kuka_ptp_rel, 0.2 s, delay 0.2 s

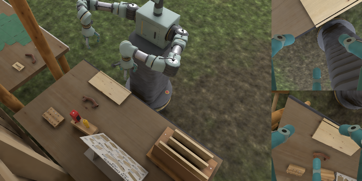R joints 100 61 -77 115 -128 137 95, 412 -319 1074, 0 0 -100, 0 100 0, 90, tips 0 -53 147, 46 26 147, -46 26 147. L joints 106 24 -90 105 -111 114 -46, 446 68 1062, 0 0 -100, 0 -100 0, 90, tips 0 53 147, 46 -26 147, -46 -26 147. Torso joints 357. Base. Camera 1043 601 2141, -41 -31 -86, -63 78 2

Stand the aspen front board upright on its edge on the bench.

R: PTP_REL {A1 -5.23, A2 -0.59, A3 2.12, A4 -1.63, A5 0.99, A6 -5.06, A7 1.84}
L: PTP_REL {A1 -2.70, A2 0.95, A3 -0.68, A4 0.13, A5 -1.52, A6 -4.19, A7 -4.57}
L: GRIP(90.4)
